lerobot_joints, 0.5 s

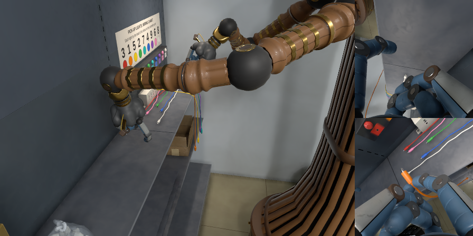R joints 38 50 -83 128 19 -96 -120, 679 -22 1213, 67 13 -73, -73 -5 -68, 0, tips 0 28 137, 10 0 178, 0 -24 92, -11 0 179. L joints 51 79 -95 66 105 -75 -111, 796 376 1105, 0 -40 -92, 53 78 -34, 0, tips 0 -29 136, 55 0 179, 0 22 87, -55 0 179. Torso joints 552. Base. Camera 399 1190 1641, 24 -84 -48, -97 -24 -5
{"right_j1.pos": 38.2, "right_j2.pos": 49.7, "right_j3.pos": -82.9, "right_j4.pos": 127.8, "right_j5.pos": 18.9, "right_j6.pos": -96.4, "right_j7.pos": -119.6, "right_grip.pos": 0, "right_thumb_x.pos": 0.0, "right_thumb_y.pos": 28.1, "right_thumb_z.pos": 137.0, "right_index_x.pos": 9.8, "right_index_y.pos": -0.2, "right_index_z.pos": 177.7, "right_middle_x.pos": 0.0, "right_middle_y.pos": -24.1, "right_middle_z.pos": 92.2, "right_ring_x.pos": -11.1, "right_ring_y.pos": -0.3, "right_ring_z.pos": 178.6, "left_j1.pos": 51.3, "left_j2.pos": 78.6, "left_j3.pos": -94.7, "left_j4.pos": 65.8, "left_j5.pos": 104.6, "left_j6.pos": -75.3, "left_j7.pos": -111.1, "left_grip.pos": 0, "left_thumb_x.pos": 0.0, "left_thumb_y.pos": -28.5, "left_thumb_z.pos": 136.3, "left_index_x.pos": 54.5, "left_index_y.pos": 0.0, "left_index_z.pos": 179.1, "left_middle_x.pos": 0.4, "left_middle_y.pos": 21.8, "left_middle_z.pos": 87.3, "left_ring_x.pos": -54.5, "left_ring_y.pos": 0.3, "left_ring_z.pos": 179.0, "t1.pos": 552.5, "forward.pos": 0.0, "left.pos": 0.0, "turn_left.pos": 0.0}

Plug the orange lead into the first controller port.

{"right_j1.pos": 41.1, "right_j2.pos": 49.0, "right_j3.pos": -84.1, "right_j4.pos": 115.5, "right_j5.pos": 21.8, "right_j6.pos": -92.7, "right_j7.pos": -122.3, "right_grip.pos": 0, "right_thumb_x.pos": 0.0, "right_thumb_y.pos": 34.5, "right_thumb_z.pos": 124.2, "right_index_x.pos": -4.5, "right_index_y.pos": 0.8, "right_index_z.pos": 169.1, "right_middle_x.pos": 0.0, "right_middle_y.pos": -23.1, "right_middle_z.pos": 104.0, "right_ring_x.pos": 3.7, "right_ring_y.pos": -1.6, "right_ring_z.pos": 169.7, "left_j1.pos": 51.3, "left_j2.pos": 78.6, "left_j3.pos": -94.7, "left_j4.pos": 65.7, "left_j5.pos": 104.7, "left_j6.pos": -75.4, "left_j7.pos": -111.1, "left_grip.pos": 0, "left_thumb_x.pos": 0.0, "left_thumb_y.pos": -32.8, "left_thumb_z.pos": 127.6, "left_index_x.pos": 53.8, "left_index_y.pos": 0.0, "left_index_z.pos": 178.7, "left_middle_x.pos": 0.4, "left_middle_y.pos": 21.6, "left_middle_z.pos": 91.4, "left_ring_x.pos": -54.1, "left_ring_y.pos": 0.3, "left_ring_z.pos": 178.3, "t1.pos": 552.5, "forward.pos": 0.0, "left.pos": 0.0, "turn_left.pos": 0.0}
